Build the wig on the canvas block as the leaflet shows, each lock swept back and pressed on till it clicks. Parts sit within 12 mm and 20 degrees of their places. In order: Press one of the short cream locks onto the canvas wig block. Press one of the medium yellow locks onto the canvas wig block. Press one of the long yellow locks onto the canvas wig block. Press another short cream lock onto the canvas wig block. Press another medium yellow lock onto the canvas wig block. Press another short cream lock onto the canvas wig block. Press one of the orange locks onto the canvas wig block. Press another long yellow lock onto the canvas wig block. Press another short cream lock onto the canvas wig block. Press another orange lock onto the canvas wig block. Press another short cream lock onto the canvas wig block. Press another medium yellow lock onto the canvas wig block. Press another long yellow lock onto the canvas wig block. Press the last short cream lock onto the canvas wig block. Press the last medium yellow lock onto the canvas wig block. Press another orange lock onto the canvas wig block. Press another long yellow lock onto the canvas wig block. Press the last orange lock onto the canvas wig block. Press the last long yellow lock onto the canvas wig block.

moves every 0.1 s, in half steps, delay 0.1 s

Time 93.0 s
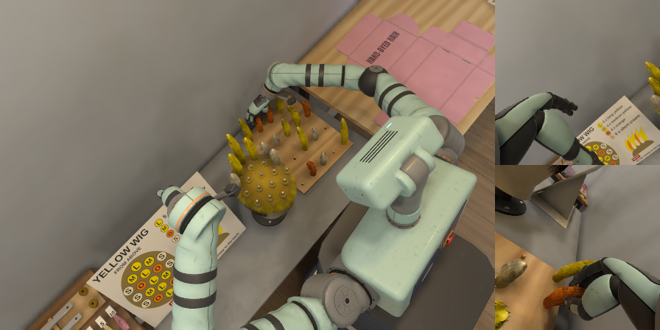C565 R474802430496600498411496455012t514529603i520554604m505554604e567754429 L447690312500600500579500439081t513510603i518411604m503410605e462687236

R512426487
R518412481500496500500e515454519
R521404473499494499500e515448519
R523402467499490499500e512450514
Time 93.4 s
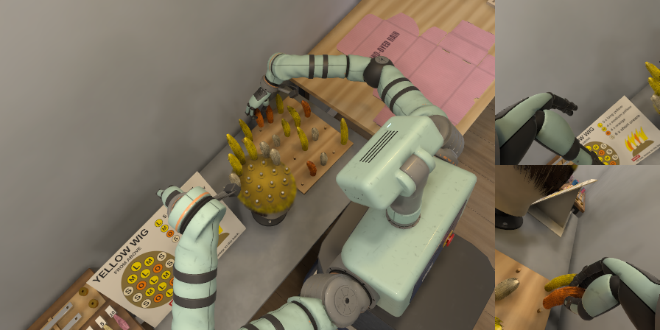C565 R477786427496600499412496453012t514529603i519554604m505554605e571745433 L447690312500600500579500439081t513510603i518411604m503410605e462687236

R525402466497488500500
R525404463497486500500
R525406457499484499500
R523406453497482497500
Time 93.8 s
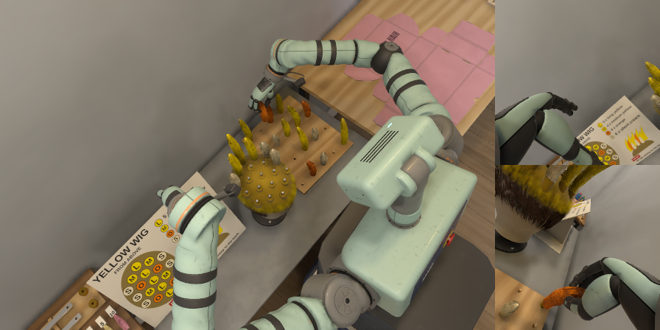C565 R482766419496600498416496445012t514529603i519554604m505554605e574734435 L447690312500600500579500439081t513510603i518411604m503410605e462687236

R522408451496480499500
R520410447497480500500
R519410443497480500500
R517412439499480499500
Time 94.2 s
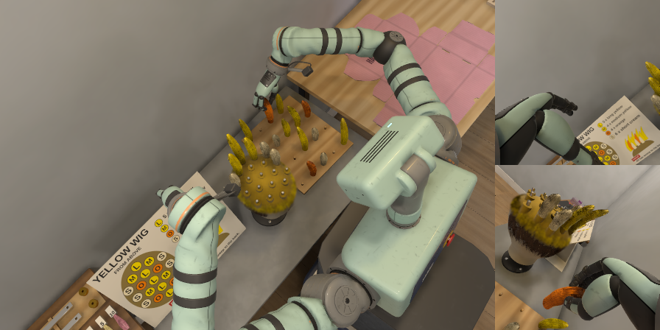C565 R487746409497600496425495434012t514529603i519554604m505554605e572725435 L447690312500600500579500439081t513510603i518411604m503410605e462687236

R514416436499480499500
R510422432496482499500
R505426428496482499500
R500432422497484500500
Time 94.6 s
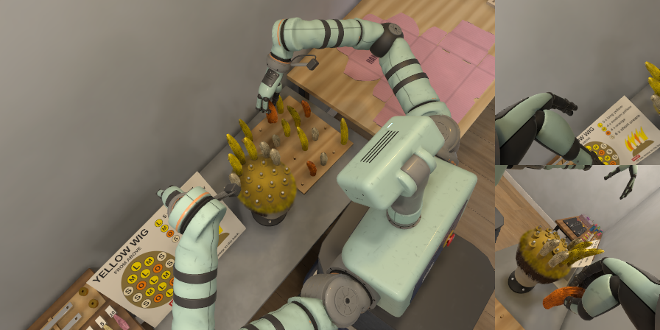C565 R490729394499600494435495424012t514529603i519554604m505554605e566715433 L447690312500600500579500439081t513510603i518411604m503410605e462687236

R492442415500486500500
R481462410499488499500
R471484409497488500500t500518493
R467512424
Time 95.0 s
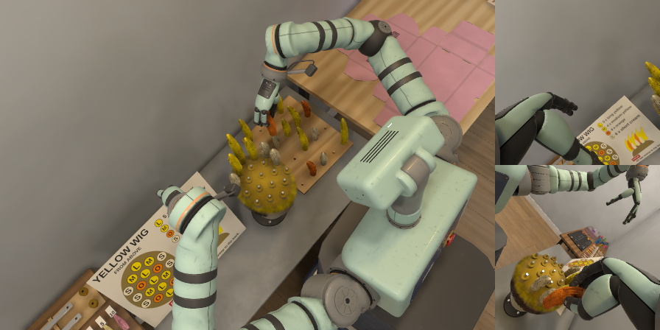C565 R487719375500600494443495418012t514529603i519554604m505554605e554709426 L447690312500600500579500439081t513510603i518411604m503410605e462687236

R469534443
R482542466 L504496501
R494536486
R503520497
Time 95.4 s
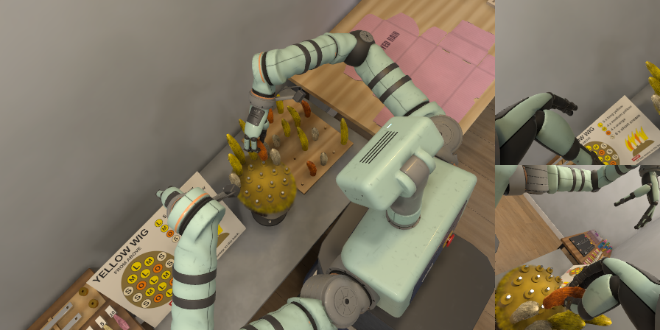C565 R481726364500600493445495417012t513529603i519554604m505554605e548713424 L447690312500600500579500439081t513510603i518411604m503410605e462687236

hold
hold
hold
R501500501
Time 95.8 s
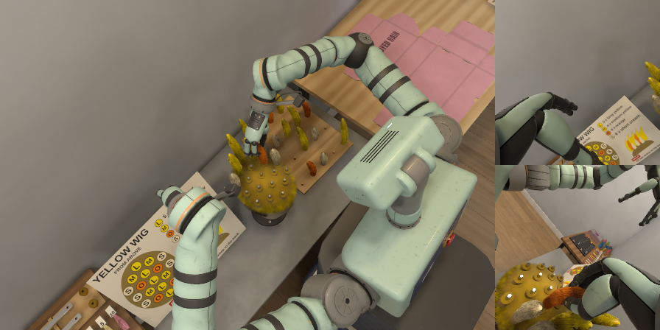C565 R481728364500600493445494417012t513529603i519554604m505554605e548714424 L447690312500600500579500439081t513510603i518411604m503410605e462687236

R502506504501502501500
R502508504
R503508500
R504510498
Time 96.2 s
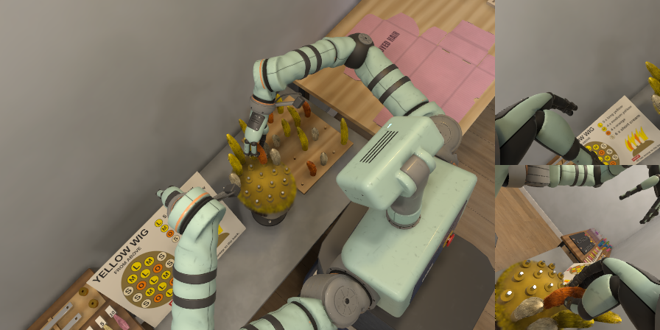C565 R481730365499600494444494417012t513529603i519554604m505554605e549715425 L447690312500600500579500439081t513510603i518411604m503410605e462687236

R503510500
R503504500
R503500500
hold
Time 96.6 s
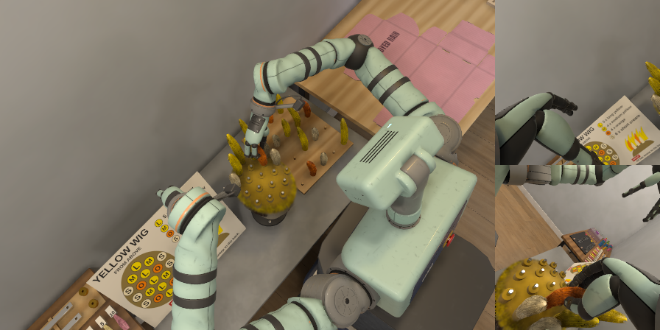C565 R481732365499600494444494417012t513529603i519554604m505554605e549716425 L447690312500600500579500439081t513510603i518411604m503410605e462687236

hold
R503506500t500522491i499489497m500487494
R503514500t501524489i499487496m500486493
R503516500t501525488i499486496m499484493
R503516500t502526488m499484493
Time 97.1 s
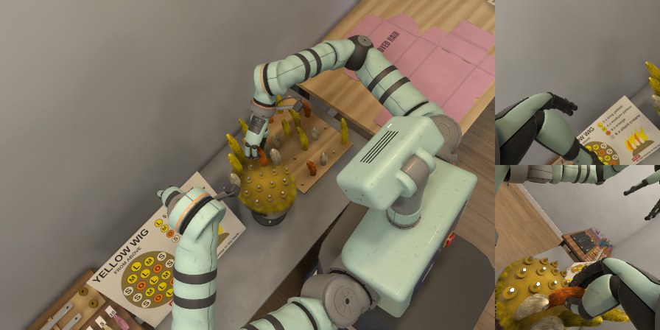C565 R481734365499600493444494417012t512529603i521553605m505554605e549718425 L447689312500600500579500439081t513510603i518411604m503410605e462687236

R503522500
R503524500t505526488i497487495m500485494
R500524500
hold
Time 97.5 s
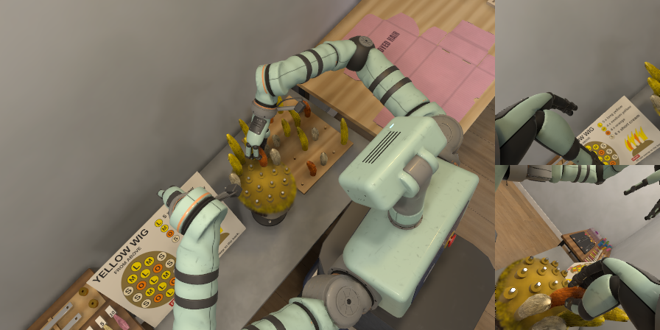C565 R481734365498600493444493417012t512529603i520552604m504554604e549719425 L447689312500600500579500439081t513510603i518411604m503410605e462687236

hold
R500506500t504525489i498488496m501487495
R500490500t504524489i498489496
R500488500t504523490m500487495
Rt503522491i498490497m499488495
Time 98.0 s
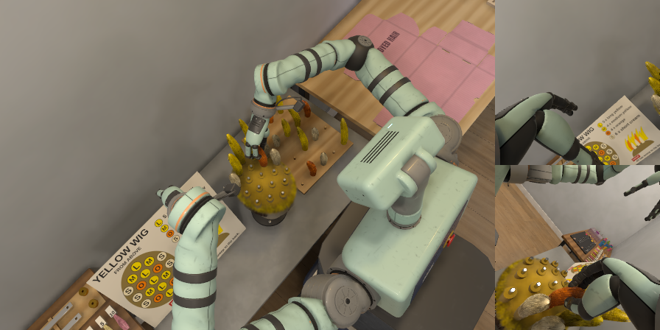C565 R481733365500600493444494417012t513528603i520552605m506553605e549718425 L447690312500600500579500439081t513510603i518411604m503410605e462687236

hold
hold
Rt502517494i498493498m500491497
Rt501506498i499498499m500497499
Rt500499500i500501500m500501500
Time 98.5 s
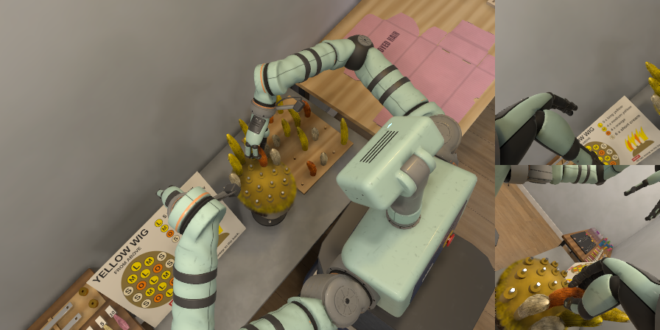C565 R481733365499600494444494417013t513528604i520553605m505554606e549717425 L447689312500600500579500439081t513510603i518411604m503410605e462687236

Rm500501500
Rt500499500i500502500m500502500
hold
R504498498t500499500i500503500m500502500
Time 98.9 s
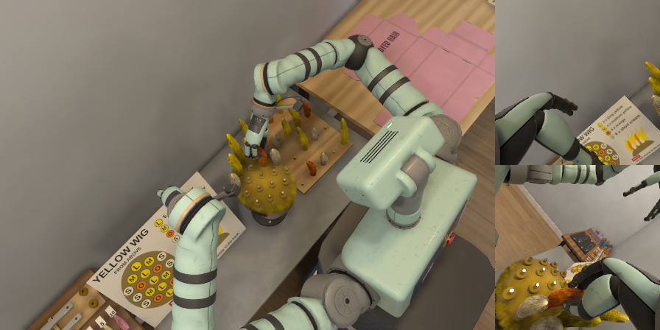C565 R481733365499600494444494417017t513525604i520555605m505556606e549717425 L447690312500600500579500439081t513510603i518411604m503410605e462687236

R514492494t500498499i500501500
R524486492t500498499
R538484503t500497500i500501500
R549486522
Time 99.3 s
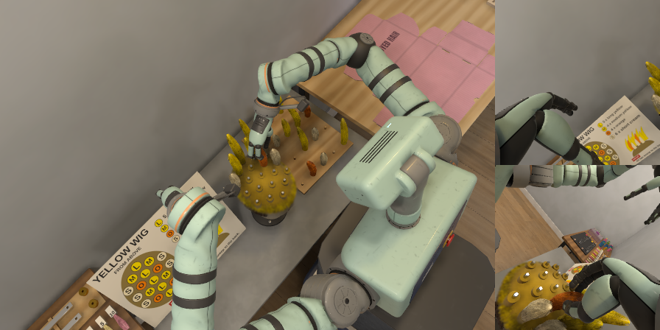C565 R486731364499600494444494417021t512523603i520556605m505557606e552716427 L447690311500600500579500439081t513510603i518411604m503410605e462687236

R545504551
R537524577500498500500t500497500i500503500m500502499
R529538588501494499500
R523546589501492499500t500497501m500502500
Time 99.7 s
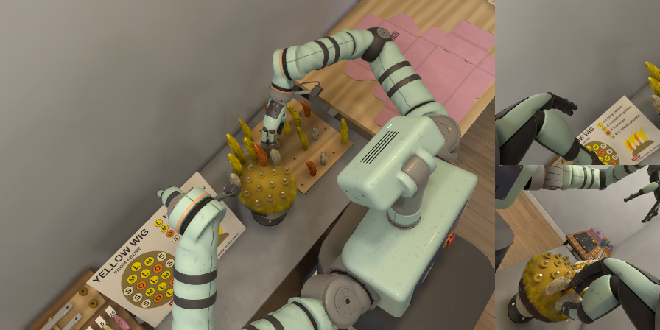C565 R493735379499600494446494416025t512521604i520559605m505559605e564720433 L447689312500600500579500439081t513510603i518411604m503410605e462687236

R519552584503490500500
R516556582503488500500
R514558580504486498500
R516562579504486498500
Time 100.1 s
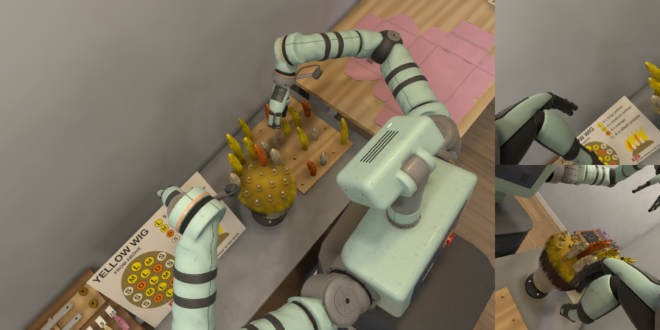C565 R496748398500600495453495412028t512519605i520559605m505560605e572728435 L447689312500600500579500439081t513510603i518411604m503410605e462687236

R514564577506486500500
R513566576506486500500
R514568572504486501500
R514570569504486501500
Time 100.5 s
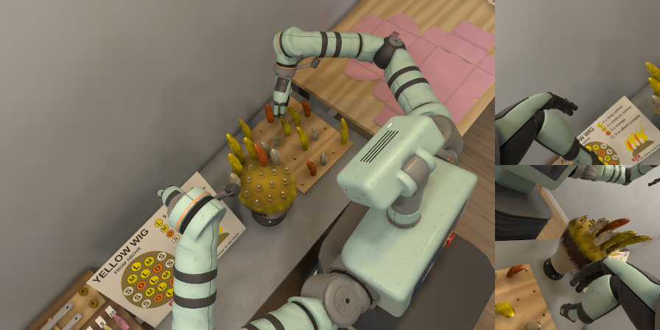C565 R498763415500600497463497407028t512519605i520559605m505560605e575736435 L447690312500600500579500439081t513510603i518411604m503410605e462687236

R513572568506488500500
R513572565504490498500
R511568555503492500500
R509564545503494500500
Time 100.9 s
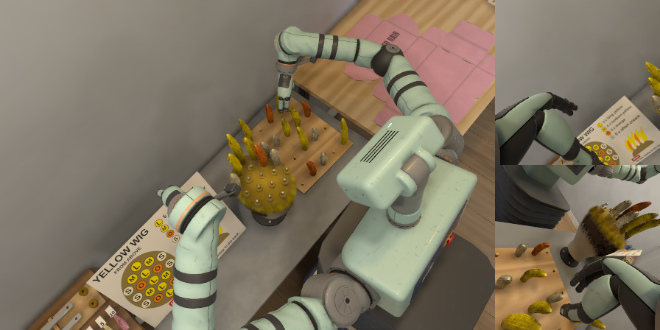C565 R501779430500600499471499404028t512519605i520559605m505560605e574743434 L447690312500600500579500439081t513510603i518411604m503410605e462687236

R506548531
R505530515
R503514506
hold
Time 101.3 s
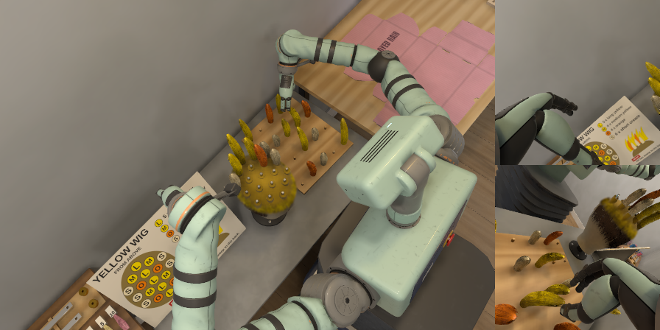C565 R501788435500600500472500404028t512519605i520559605m505560605e573746433 L447690312500600500579500439081t513510603i518411604m503410605e462687236

hold
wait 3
R500496497
hold
hold
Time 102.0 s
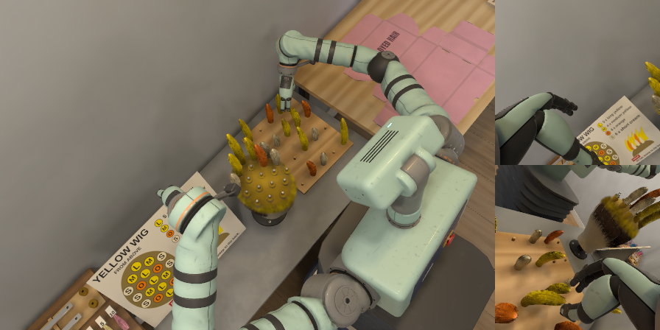C565 R501788434500600500472500404028t512519605i520559605m505560605e573746433 L447690312500600500579500439081t513510603i518411604m503410605e462687236

hold
R506508500500502500500
R510522501500504500500
R516538498501510501500
R520550497503512500500t501504500i500498500m500497500
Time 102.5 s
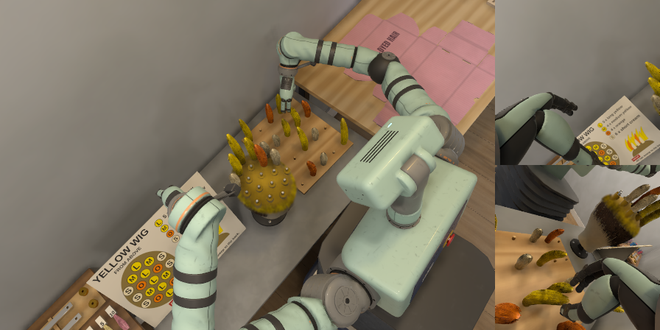C565 R502791435500600500470500405028t512519605i520559605m505560605e575749433 L447690312500600500579500439081t513510603i518411604m503410605e462687236

R521546495500508500500t501505499i500499500m500498499
R518534493t501512497i499496499m500495498
R511518494t500501500i500499500m501500500
Rt500507499i500497500m500497500
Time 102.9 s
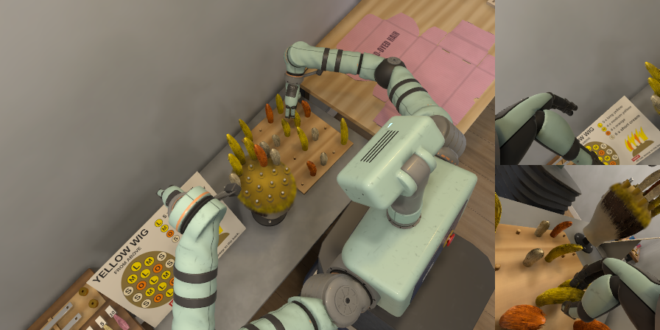C565 R506801434500600500465500406018t513526603i520557605m505556604e580754432 L447689312500600500579500439081t513510603i518411604m503410605e462687236

Rt501514496i499494499m500493498
Rt502520492i499491497m499490496
hold
R501494499t502518493i499490498m500488496
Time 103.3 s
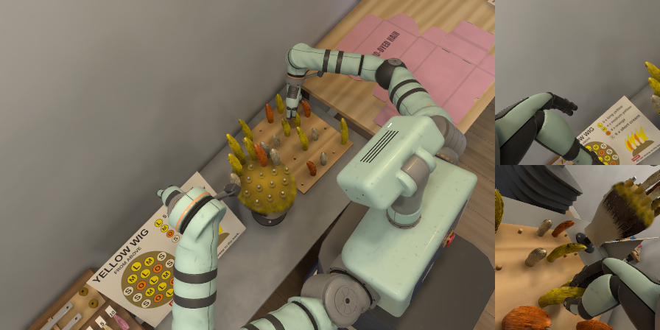C565 R506801434500600500465500406013t513529603i520554604m505556605e580754432 L447690312500600500579500439081t513510603i518411604m503410605e462687236

R501480499t501517493
R501462496t501518493m500487495
R503438489i499492497
R502418480
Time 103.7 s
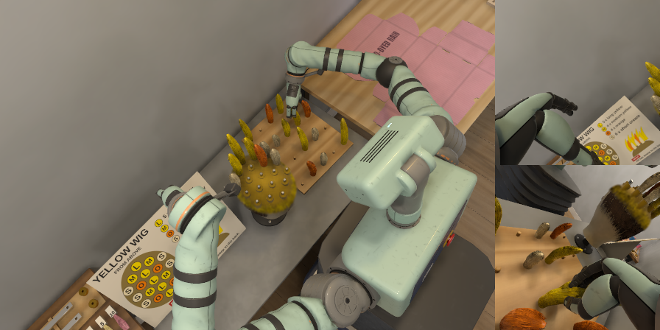C565 R506796433500600500465500406012t514529603i520553605m506555605e581750433 L447690312500600500579500439081t513510603i518411604m503410605e462687236

R499404469500504500500
R498398462499506499500
R496396455499506499500
R496398449499508499500
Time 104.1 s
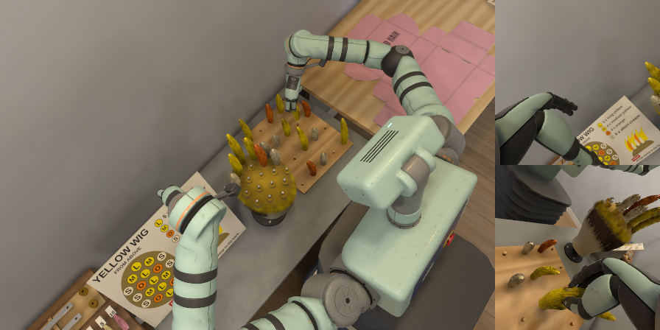C565 R506775426500600501462501407012t514529603i520553604m506555605e582740436 L447689312500600500579500439081t513510603i518411604m503410605e462687236

R496400446499510499500
R493402444496510499500
R492406439496510499500
R490408438499512499500
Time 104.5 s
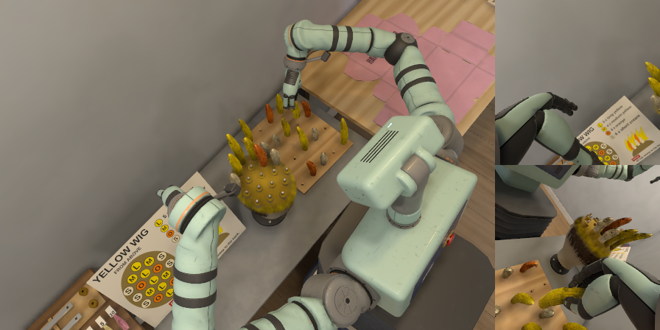C565 R504754414501600499455500410012t514529603i520553604m506555605e581729437 L447690312500600500579500439081t513510603i518411604m503410605e462687236

R487410435499512499500
R484412432497512500500
R483416428497512500500
R480418425497512500500
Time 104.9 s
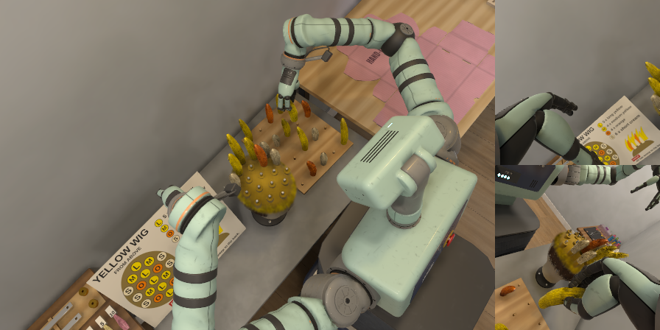C565 R501735400502600499447500415012t514529603i520553604m506555605e575718435 L447690312500600500579500439081t513510603i518411604m503410605e462687236

R474422423496512499500
R470428421499510499500
R464434419499510499500
R457442415497510500500
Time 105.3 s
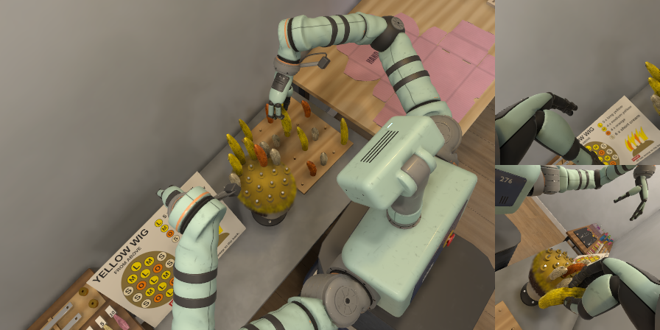C565 R496718383504600498440500420012t514529603i520553604m506555605e563706430 L447690312500600500579500439081t513510603i518411604m503410605e462687236

R446458415499508501500
R437476421499508501500
R429500444
R429522468499502501500
